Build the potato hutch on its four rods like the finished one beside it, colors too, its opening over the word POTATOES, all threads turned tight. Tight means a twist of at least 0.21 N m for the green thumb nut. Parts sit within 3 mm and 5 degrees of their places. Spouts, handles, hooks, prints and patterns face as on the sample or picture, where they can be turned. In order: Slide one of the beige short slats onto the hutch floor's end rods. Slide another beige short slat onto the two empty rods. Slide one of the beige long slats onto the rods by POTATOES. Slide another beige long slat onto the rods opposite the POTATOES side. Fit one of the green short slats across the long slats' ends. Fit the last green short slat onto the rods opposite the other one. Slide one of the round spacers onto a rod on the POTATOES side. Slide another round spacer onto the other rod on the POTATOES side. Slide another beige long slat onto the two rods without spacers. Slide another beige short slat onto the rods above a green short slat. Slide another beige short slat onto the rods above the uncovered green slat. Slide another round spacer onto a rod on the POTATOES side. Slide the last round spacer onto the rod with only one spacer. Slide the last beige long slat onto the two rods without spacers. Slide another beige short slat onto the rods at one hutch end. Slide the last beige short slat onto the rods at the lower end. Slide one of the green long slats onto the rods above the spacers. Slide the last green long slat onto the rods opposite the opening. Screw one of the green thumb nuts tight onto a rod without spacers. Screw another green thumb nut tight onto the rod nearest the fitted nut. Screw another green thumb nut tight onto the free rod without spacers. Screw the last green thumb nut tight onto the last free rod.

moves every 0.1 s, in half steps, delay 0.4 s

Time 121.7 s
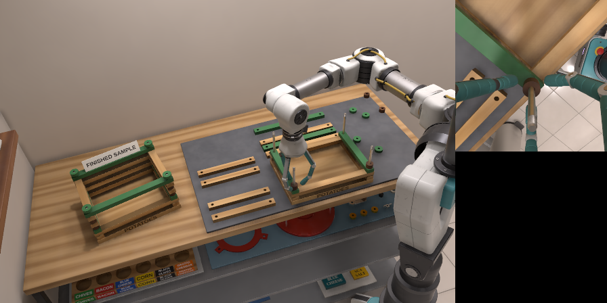C542 R527758497501600500547500412039t500474699i522513700m478513700e593691554

R519490615500510500500
R521522626500510500500
R522540629500510500500
R521550626502510501500
R521554626502510501500
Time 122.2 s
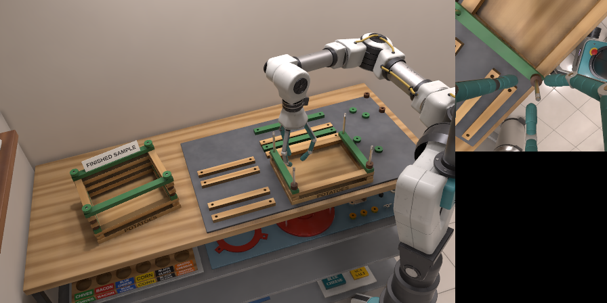C542 R528737505501600500545500411039t500474699i522513700m478513700e598680555

R520554624502510501500
R522554624502510501500
R522554624502510501500
R522556624502510501500
R520558622502510501500
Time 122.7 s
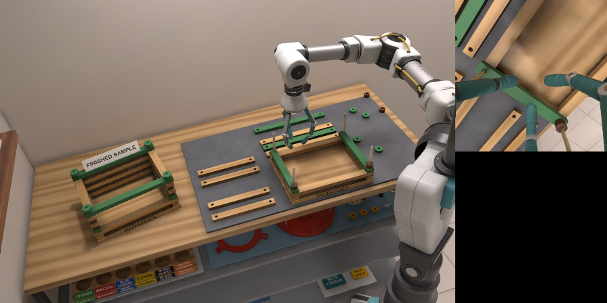C542 R532744532501600500538499408039t500474699i522513700m478513700e615685561

R519564619502510501500
R519568615502510501500
R517566602502508501500
R515556582502506501500
R510540555
